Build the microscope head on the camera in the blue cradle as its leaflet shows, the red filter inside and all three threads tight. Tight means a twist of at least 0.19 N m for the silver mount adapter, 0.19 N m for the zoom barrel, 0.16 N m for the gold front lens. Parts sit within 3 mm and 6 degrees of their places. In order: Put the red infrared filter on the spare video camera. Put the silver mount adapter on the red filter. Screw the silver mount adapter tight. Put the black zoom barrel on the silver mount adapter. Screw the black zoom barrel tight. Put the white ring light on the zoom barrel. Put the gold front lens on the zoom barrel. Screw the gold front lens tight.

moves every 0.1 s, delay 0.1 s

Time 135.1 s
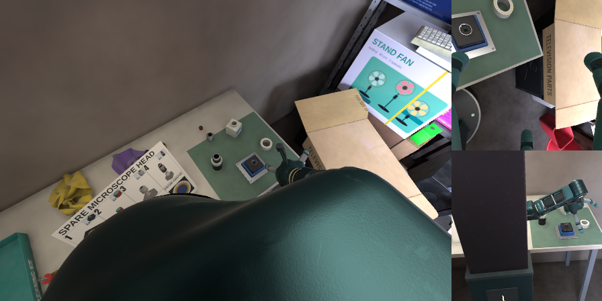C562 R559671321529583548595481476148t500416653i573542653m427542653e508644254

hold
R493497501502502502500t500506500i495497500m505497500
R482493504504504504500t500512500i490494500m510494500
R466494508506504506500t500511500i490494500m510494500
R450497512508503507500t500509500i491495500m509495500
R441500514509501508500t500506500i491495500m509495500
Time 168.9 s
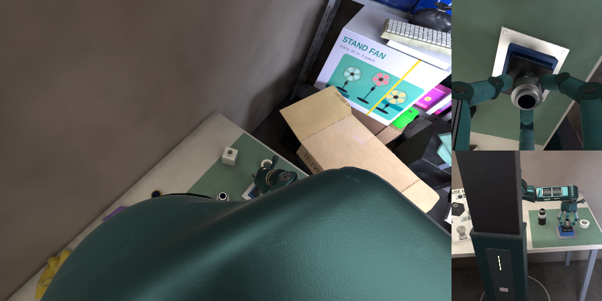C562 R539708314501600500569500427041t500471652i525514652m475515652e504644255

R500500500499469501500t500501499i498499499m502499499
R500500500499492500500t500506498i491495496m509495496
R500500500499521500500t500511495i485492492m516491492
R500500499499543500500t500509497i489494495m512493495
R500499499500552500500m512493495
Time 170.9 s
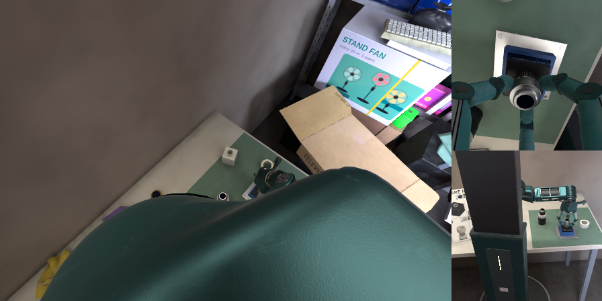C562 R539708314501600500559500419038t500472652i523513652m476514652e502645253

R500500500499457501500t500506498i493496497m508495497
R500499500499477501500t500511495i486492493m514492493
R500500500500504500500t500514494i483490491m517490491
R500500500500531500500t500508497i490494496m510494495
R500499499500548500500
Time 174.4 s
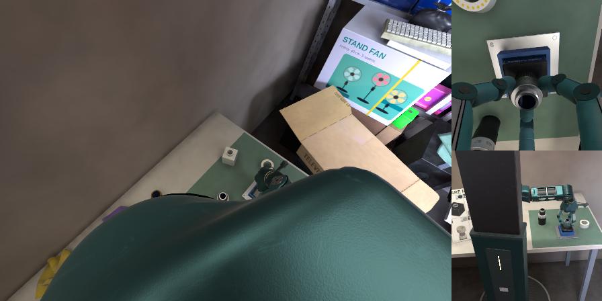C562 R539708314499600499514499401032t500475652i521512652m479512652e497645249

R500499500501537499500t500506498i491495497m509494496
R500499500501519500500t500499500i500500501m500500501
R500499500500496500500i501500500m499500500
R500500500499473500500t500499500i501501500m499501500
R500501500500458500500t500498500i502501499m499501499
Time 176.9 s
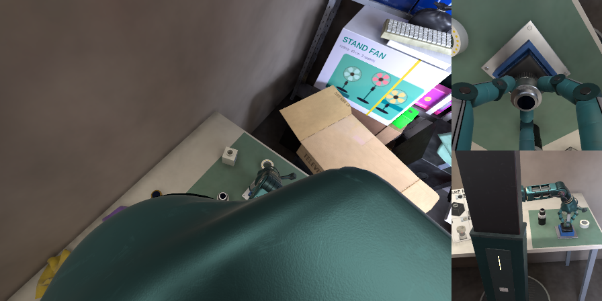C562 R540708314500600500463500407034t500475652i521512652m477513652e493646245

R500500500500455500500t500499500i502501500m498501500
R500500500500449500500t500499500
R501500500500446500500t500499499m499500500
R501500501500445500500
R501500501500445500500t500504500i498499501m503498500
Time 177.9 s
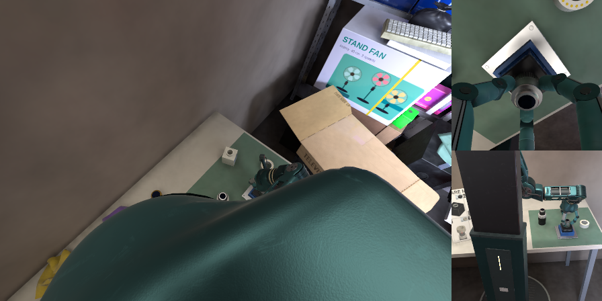C562 R539708314500600500595500468035t500474653i522513653m477513653e510642261

R500500499500549500500
R500499499500555500500t500509497i488493495m513492494
R500499499500556500500t500511496i486492494m515491493
R500499499500556499500t500512494i484491492m517490491
R499499499500554499500t500506497i492495496m509495496
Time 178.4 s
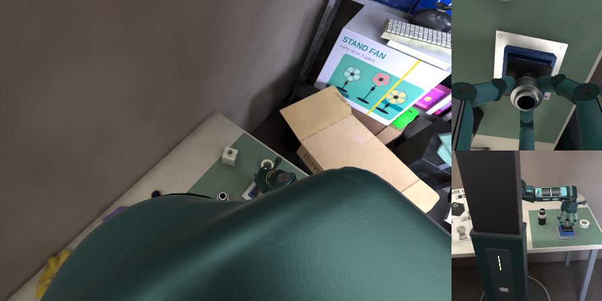C562 R540708314499600499541500409032t500475652i521512651m478512652e501645252

R499499499501551499500t500499500i501500500m499500500
R500499500501544499500
R500499500501526499500t500498500i502501500m499501500
Rt500498500i502501500m498501500
hold
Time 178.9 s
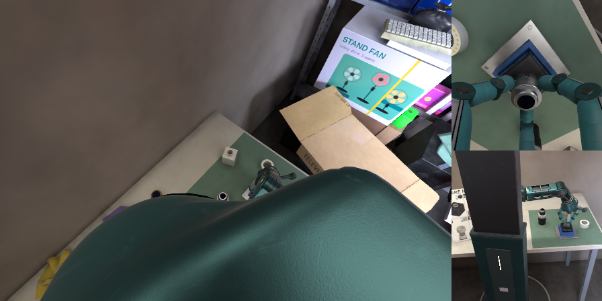C562 R539708314499600500462500407036t500473652i522513652m477513652e494646245

Ri501501500
R500500500500496500500t500499500i502501500m498501500
R500500500500479500500t500499501i502501501
R500500500500463500500t500499501i502501501
R500500500500453500500t500499501
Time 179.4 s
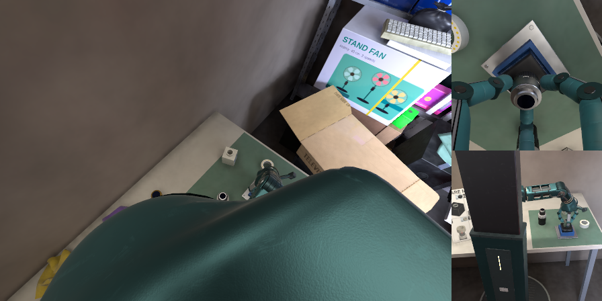C562 R539708314500600500467500406041t500471652i524514652m475515652e494646245

R501500501500447500500t500499500
R501500501500445500500
R501500501500445500500t500502500i499499500
R501500500500445500500t500505500i496498500m503498500
R500499500500446501500t500505500
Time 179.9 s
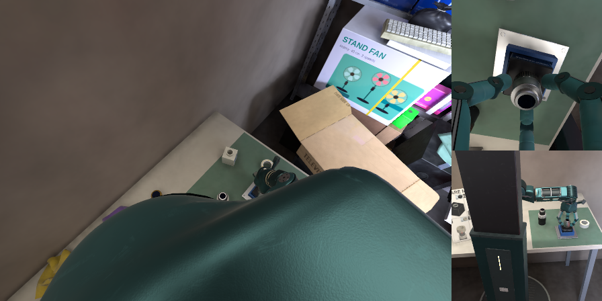C562 R539708314501600500564500423043t500470652i526515652m474515652e503644254

R500499500499463501500t500504500i496498500m503498501
R500500500499485500500t500501500i499500500m501500501
R500500500499513500500t500505498i494496497m505497498
R500500499499537500500t500510496i489493495m511494495
R500500499500551500500t500510496i488493495m511493495
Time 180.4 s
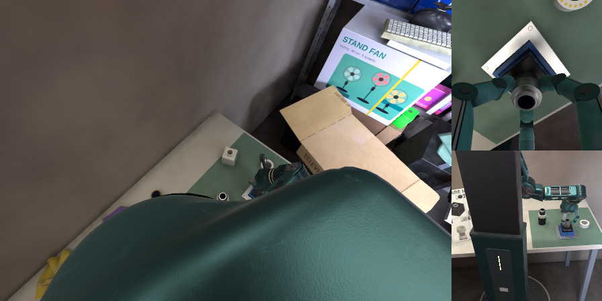C562 R539708314500600500591500459035t500474653i522513652m477513653e509643260

R500500499500555500500t500511496i486492494m513493494
R500500499500556500500t500513494i484491492m515491492
R500500499500555499500t500515494i482490491m517490491
R500499499501552499500t500514494
R499499499501549499500
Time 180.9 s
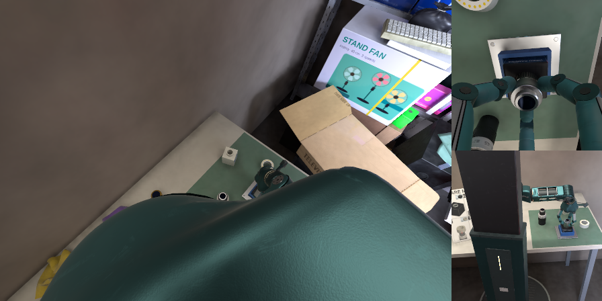C562 R539708314499600499516499401032t500476652i521512652m478512652e498645249

R499499499500539499500t500508497i490494496m509495496
R500499500500521499500t500501500i499499500m501499500
R500499500500499499500t500499500i501500500m499500500
R500500499500475500500t500499500i501501500m499501500
R500500499500459500500t500498499i501501499m499501499
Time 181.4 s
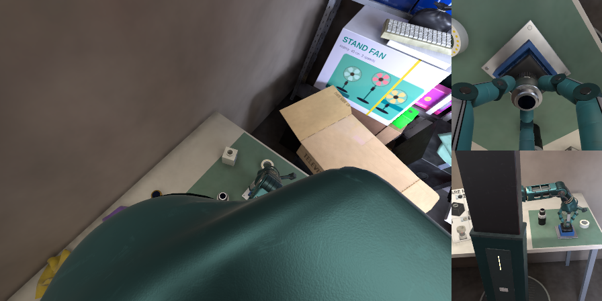C562 R539708314500600500466500406035t500474652i522513652m477513652e493646245

R500500500500451500500t500498500i502501500m498501500
R501500501500447500500t500499499
R501500501500445500500
R501499501500444500500t500503500i498499500m502499500
R501499501500445501500i497498501m503498501
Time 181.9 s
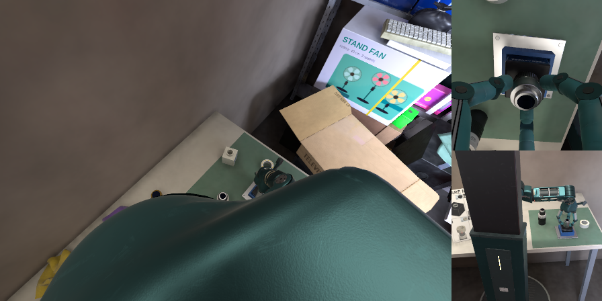C562 R539708314501600500552499415040t500472652i524514652m475514652e501645253

R501500500500450501500t500503501
R500500500499469501500t500501499i498499499m502499499
R500500500499493500500t500507497i491495495m509495495
R500500500500521500500t500512495i485491492m515491492
R500499499500543500500t500513495i483490492m516491492
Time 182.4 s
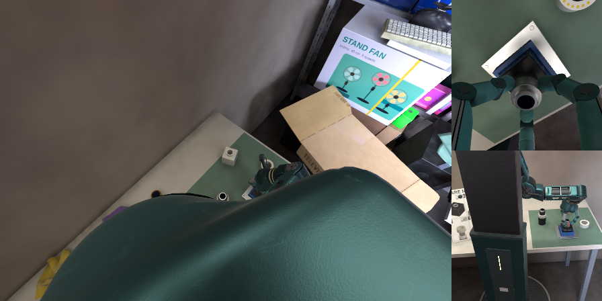C562 R539708314500600500594500466034t500474652i521512652m478513652e510642261

R500499499500553500500t500513495i484490492m516491492
R500499499500555500500
R500499499500555500500
R499499500500554499500
R499499500500551499500
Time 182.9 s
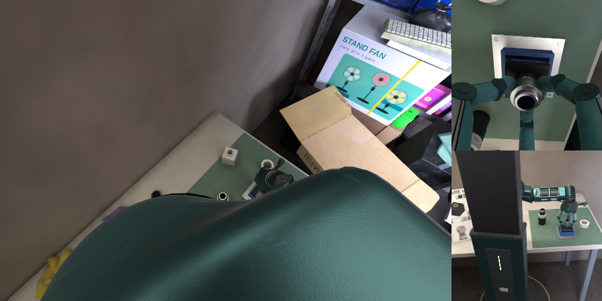C562 R539709314499600499530500405032t500475652i521512652m479512651e499645250

R500499500500548499500t500511495i485491493m514492493
R500499500501534499500t500505498i493496497m507496497
R500499500501515499500t500499500i501500500m499500500
R500499500500491499500
R500499500500469499500t500499500i501501500m499501500
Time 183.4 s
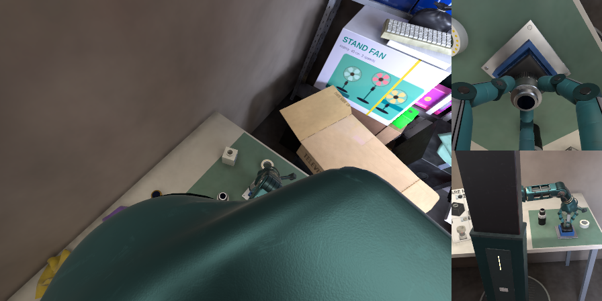C562 R539708314499600500463500407034t500474652i521512652m478513652e493646245

R500500500500456500500t500498500i501501500m498501500
R501500500500449500500
R501500500500445500500i501501500
R501499501500444500500i501501500
R501500501500444500500t500504501i498499501m503498501
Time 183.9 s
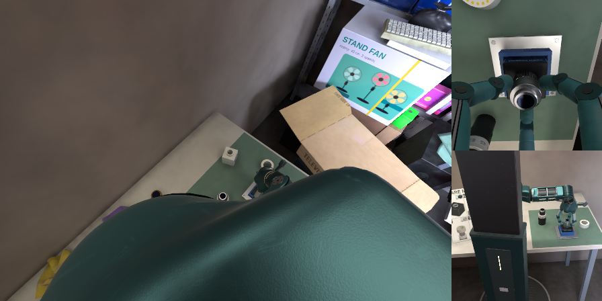C562 R539708314500600500540500408039t500471652i523513652m476514652e500645251

R500500500499444500500
R500500500499455501500t500504500i497498500
R500499500499477501500t500504498i494496497m506497497
Rt500509495i487493493m512493493
Rt500508496i489494494m511494494
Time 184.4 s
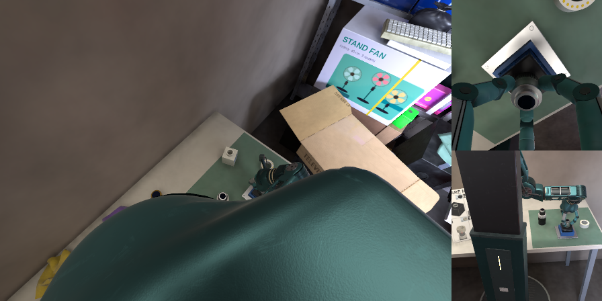C562 R539708314500600500595500468035t500474653i522513653m477513653e510642261

R500499499500500500500t500508496i488493494m512493494
Rt500511496i485492493m515492493
Ri484491493m516491493
Ri484491492m516491492
Rt500512495i483491492
Rm517491492
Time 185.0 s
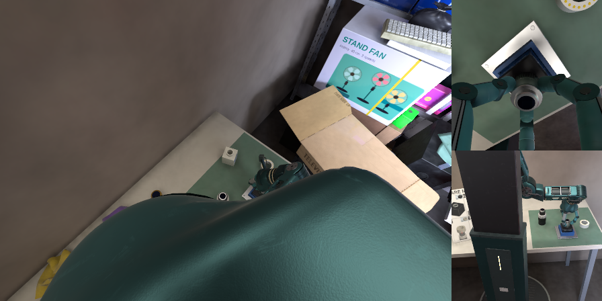C562 R539708314500600500595500468032t500476652i521512652m479512652e510642261

hold
Ri483490491m517490491
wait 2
R500499499500521500500
R500499499500543500500
R500498499500553500500
R500498499500555500500
R500499499500556499500
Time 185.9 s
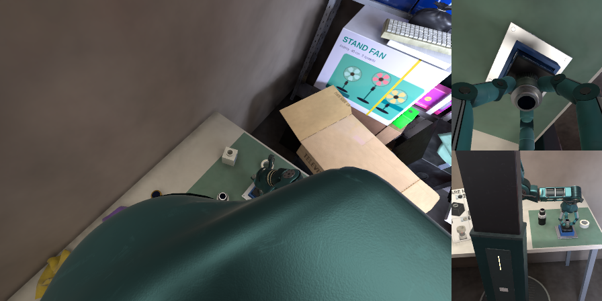C562 R539708313500600500575500433032t500476652i521512652m479512652e504644255

R500499500500555499500
R500499500500552499500
R499499499500549499500t500511495i484491492m516491492
R499499500501535499500t500505498i493496497m507496497
R500499500501516499500t500499500i501500500m499500500
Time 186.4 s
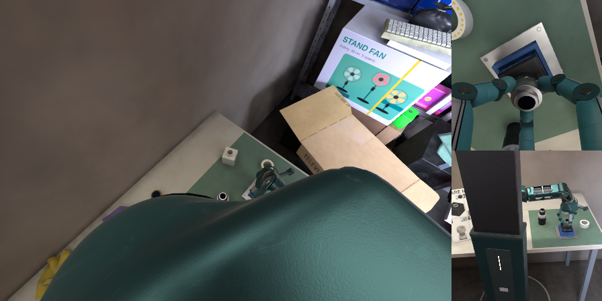C562 R539708313499600499484499401032t500476651i521512652m479512652e494646245

R500499500500492500500t500499500
R500499499500470500500t500499500i501501500m499501500
R500499499500456500500t500498500i501501500m498501500
R500500500500449500500i502501500
R501500501500446500500
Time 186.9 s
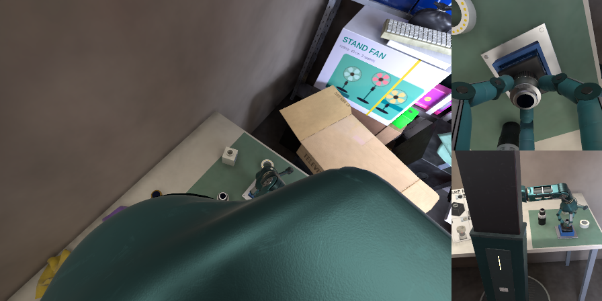C562 R539708313500600500500500400037t500472652i523513652m477513652e495646247

R501500501500445500500
R501500500500444500500t500504500i497498500m503498500
R501500500500445500500
R500499500500455501500
R500499500499475501500t500503499i495497498m505497498
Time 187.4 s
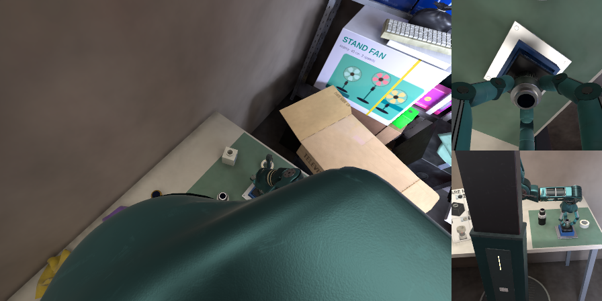C562 R539708314501600501585500448036t500473652i522513652m477513652e507643258

R500500500499502500500t500509496i488493494m512493494
R500500500499529500500t500514494i482490491m518490491
R500500499500547500500t500513494
R500500499500554500500m516491492
R500499499500556500500
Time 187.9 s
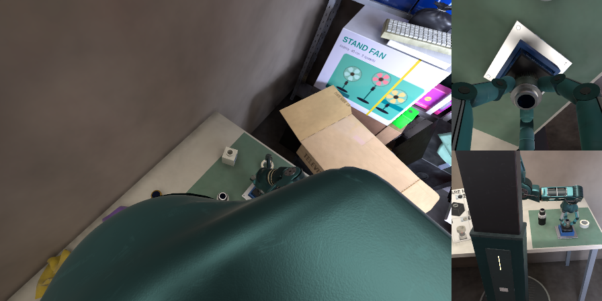C562 R539708314500600500576500435032t500475652i521512651m479512651e506644256

R500499499500557500500
R500500499500555499500t500507497i491495496m509495496
R500500499501551499500t500501500i499499500m501499500
R500499499501545499500t500499500i501500500m499500500
R500499500500527499500t500499500i501501500m499501500
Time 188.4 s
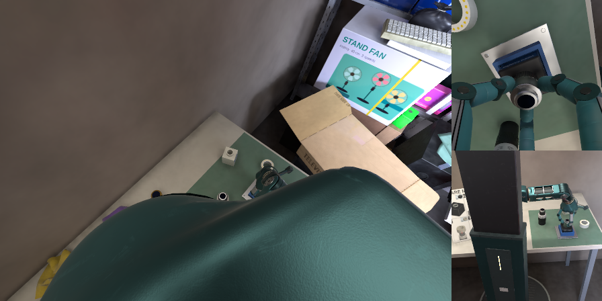C562 R539708313499600499494499400033t500475651i521512651m479512651e495646246

R500500500500510499500t500499500i502501500m498501500
hold
R500500500t500499500
R500500500500496500500
R500500500500481500500
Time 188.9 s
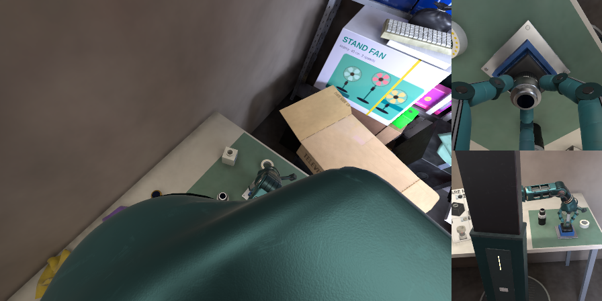C562 R539708314500600500461500408038t500472652i523514652m476514652e493646244

R500500500500464500500t500499500i502501500m498501500
R500500500500453500500
R501500501500448500500
R501500501500446500500
R501500501500445500500m500500501
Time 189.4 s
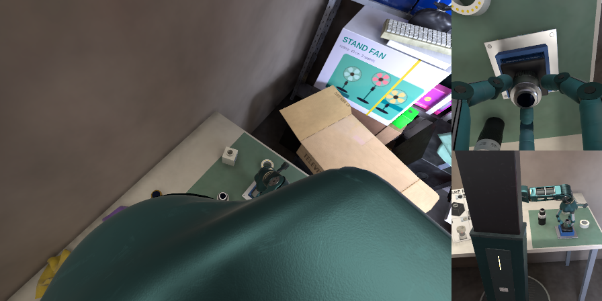C562 R539708314500600499526499403042t500471652i525515652m475515652e498645249

R501500500500445501500t500504501i497498501m503498501
R500499500500445501500
R500499500500460501500t500504500i496498500m505497500
R500500500499482500500t500501500i495497500m505497500
R501500500499511500500t500503499i497498499m503498499
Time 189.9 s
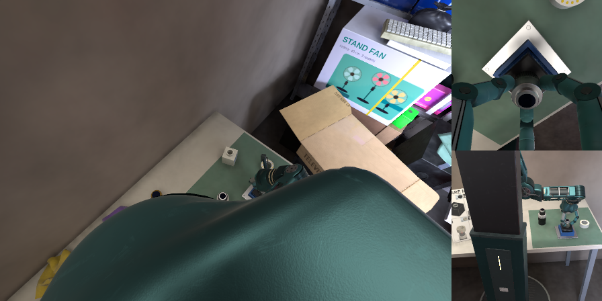C562 R539708314500600501593501464036t500474653i523513653m477513653e509642260

R500500499499536500500t500511496i488493494m512493494
R500500499500550500500t500519492i480488489m521488488
R500500499500554500500t500522490i476486486m524486486
R500500499500555500500i477486487
R500499499500556499500
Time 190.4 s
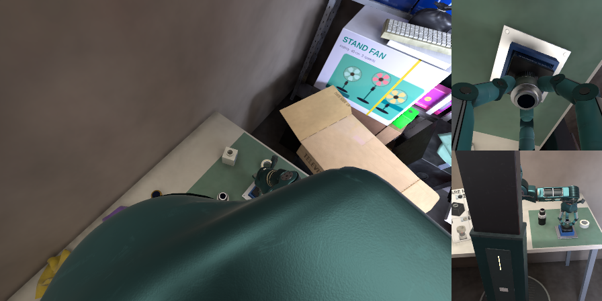C562 R539708314500600500557500417032t500475652i521512652m480512652e503645253

R499499499500554499500t500520491i478487488
R501499499500551499500i477486487m521487488
R501499500501542499500
R502500500501524499500
R502500500501510499500
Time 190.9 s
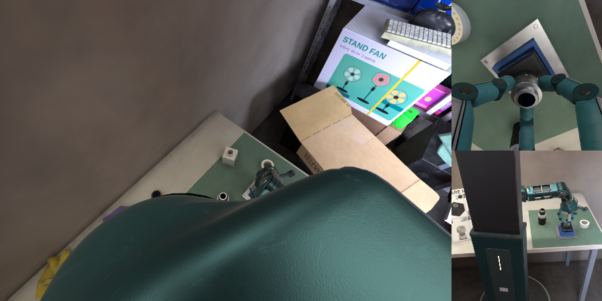C562 R539708314499600499470499405031t500475653i521512652m481511652e494646245

R501500500500505499500i478486487
Rt500521490i479486487m522486487
Ri479486487m522486487
Ri479486487m522486487
R501500500500502500500t500513495i487491493m514491493
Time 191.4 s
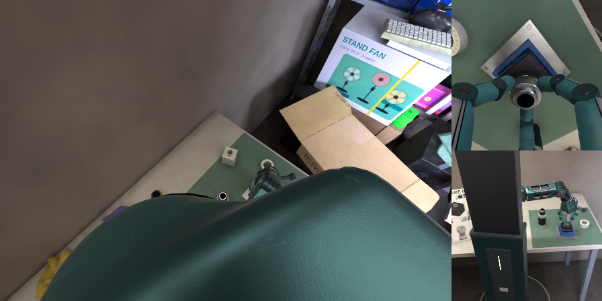C562 R539708314500600500463500407031t500475652i520512652m480512652e493646245

Rt500502499i498498499m503498499
Rt500499500i501500500m499500500
Rt500498500i501501500
Rt500498500i501501500m499500500
R500500500t500498500i502501500m499501500
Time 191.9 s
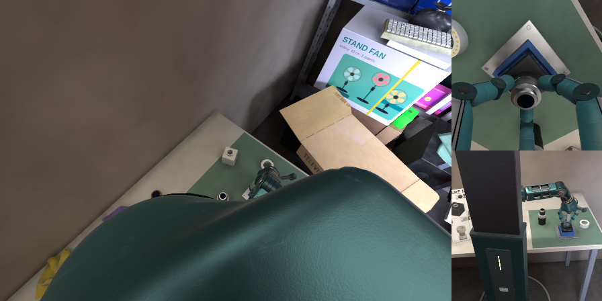C562 R539708314500600500462500408036t500473653i522513652m477513653e493646245

Rt500495500i505503500m495503500
Rt500497500
Rt500498500
hold
hold
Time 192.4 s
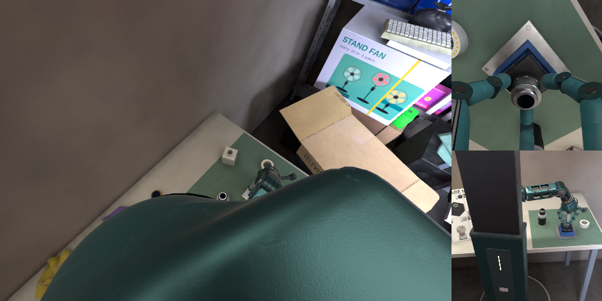C562 R539708314500600500461500408047t500468653i527516652m472516653e493646245

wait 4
R500501500
hold
hold
R500487500t500499500i501501500
R499475500501499499500t500493500i506504500m495503500
R495471499504492497500t500489500i509505500m491505500
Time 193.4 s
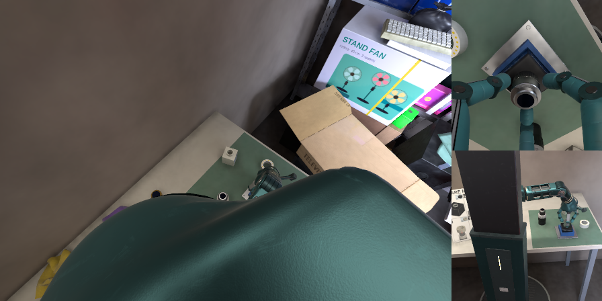C562 R539708314500600500461500408047t500468653i527516652m472516653e493646245

R491473497507484494500
R488478496510480491500
R484483495512478490500i502501500
R482487494513477489500
R481489494512477488500
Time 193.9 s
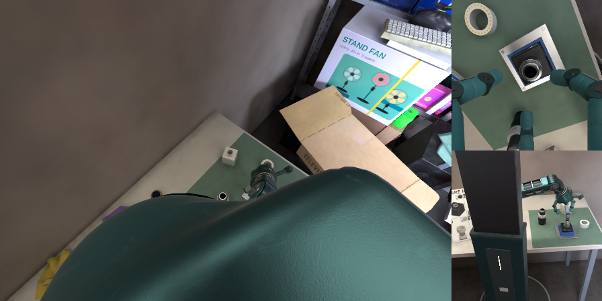C562 R534693313510598516490517402068t500457653i536521653m464521653e485645235

R479490495510477488500
R477491495507476489500
R475492495504475491500
R474493495501474492500
R473495494497473493500
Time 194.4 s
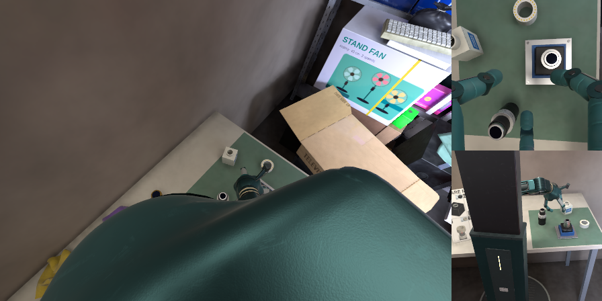C562 R522687310517591538537530412068t500457653i536521653m463521653e475641224

R472498494494473495500
R472500495491474497500
R474502496487476499500
R477503497483478500500
R480505498480480501500
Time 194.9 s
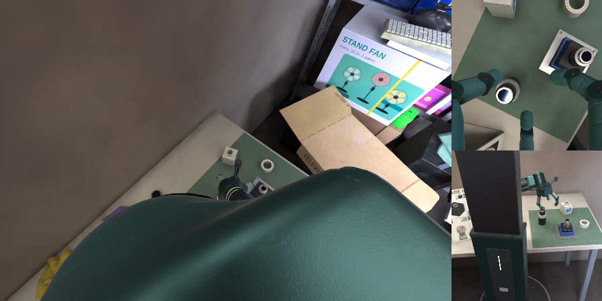C562 R507686307508594533577515438068t500457653i536521653m463521653e479642224

R483507499481483502500
R487508499483486502500
R491508499487489501500
R494507499492492501500
R497504500496496501500
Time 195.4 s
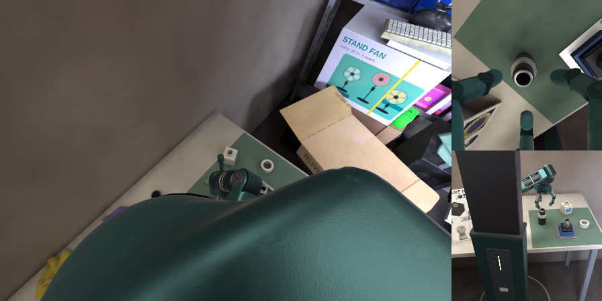C562 R498690305501600503592501461068t500457653i536521653m463521653e490645236

R499501500
R500500500500500500500
hold
R500502500
R500514500
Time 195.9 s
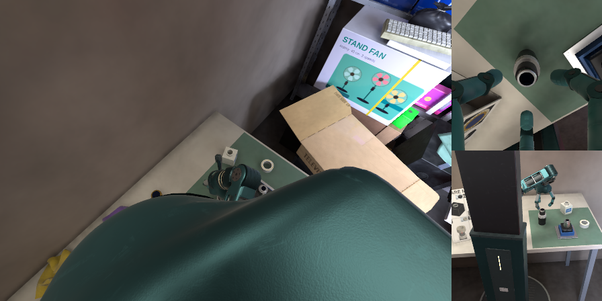C562 R498691305500600500594500465068t500457653i536521653m463521653e491645238

R500527500t500501500i499500500m501500500
R500532499t500505499i495497499m505497499
R500530499t500503500i498499500m502499500
R500524500t500502500i498499500m502499500
R500519500t500505499i494496499m506496499
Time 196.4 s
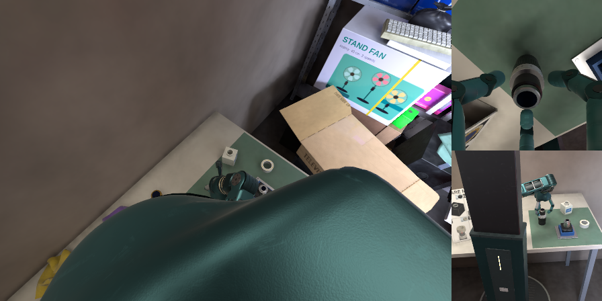C562 R498705305500600500594500465062t500461652i534519652m466520652e490645237

R500513500t500502500i498499500m503499500
R500508500t500506499i493496499m507496499
Rt500499501i502501501m498501501
R500501500
Rt500501501i499499501m501499501
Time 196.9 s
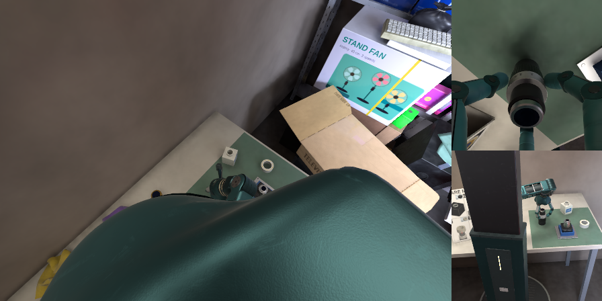C562 R498710305500600500594500465051t500465652i529517652m471517652e490645238

Rt500505500i496498500m505497500
Rt500506500i495497500
Rt500506500i495497500m505497500
Rt500502499i498499499m502499499
Rt500505498i494496498m507496498
Rt500509496i489494495m511493495
Rt500511496i487492494m513492494
Ri487493495m513493495
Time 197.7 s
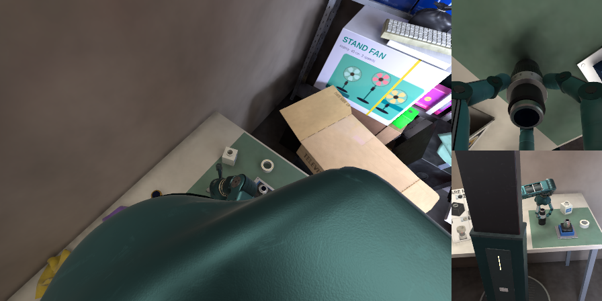C562 R498711305500600500594500465045t500469652i527515652m474515652e490645238

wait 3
R500499500
hold
R500498500
hold
R500499500
hold
R500498500t500512496i485491494m515492494
R500490500t500516494i480489491m520489491
R501480500501500500500i480488491
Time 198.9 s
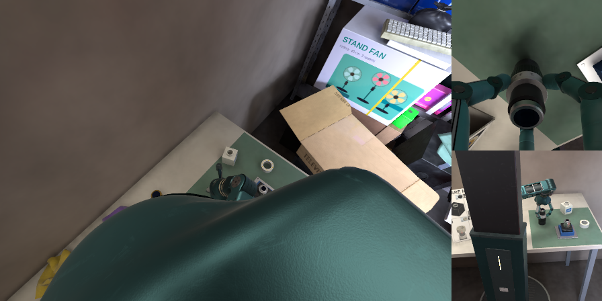C562 R498710305500600500594500465044t500469652i526515652m474515652e490645238

R503469500504501499500
R507460500509503499500t500516494
R515458500515507498500
R523462500519510497500
R531465502517512496500
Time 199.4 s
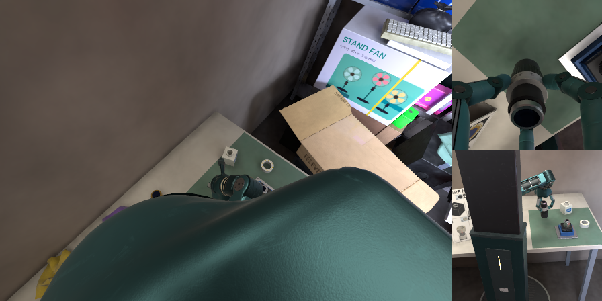C562 R501693305502599513592504460044t500469652i526515652m474515652e487645232

R537467505511514497500
R542474508499514500500
R542484509489513503500
R535494508484509505500
R524501505483505507500
